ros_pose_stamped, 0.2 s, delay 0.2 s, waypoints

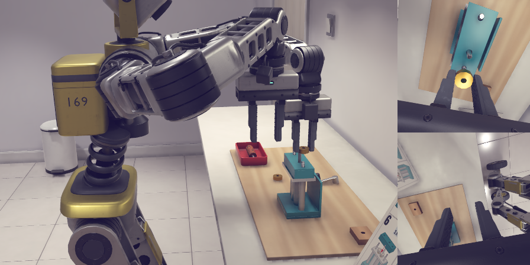R 316 -263 292, 0 0 -100, -100 1 0, 36. L 449 -54 193, -1 0 -100, 100 6 -1, 26. Base. Camera 140 -1178 581, 5 96 -29, 100 -6 -3
right_pose: {position: {x: 0.3163, y: -0.2632, z: 0.2921}, orientation: {x: 0.704, y: -0.711, z: -0.001, w: 0.002}}
right_gripper: {position: 0.0361}
left_pose: {position: {x: 0.4487, y: -0.0538, z: 0.1932}, orientation: {x: -0.687, y: -0.727, z: 0.001, w: 0.002}}
left_gripper: {position: 0.0259}
base: {forward: 0.0000, left: 0.0000, turn_left: 0.000}

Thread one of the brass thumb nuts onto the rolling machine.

right_pose: {position: {x: 0.3168, y: -0.2634, z: 0.2923}, orientation: {x: 0.706, y: -0.708, z: 0.001, w: 0.000}}
left_pose: {position: {x: 0.4477, y: -0.0541, z: 0.1711}, orientation: {x: -0.687, y: -0.727, z: 0.002, w: 0.002}}
left_gripper: {position: 0.0006}
base: {forward: -0.0006, left: 0.0000, turn_left: 0.000}
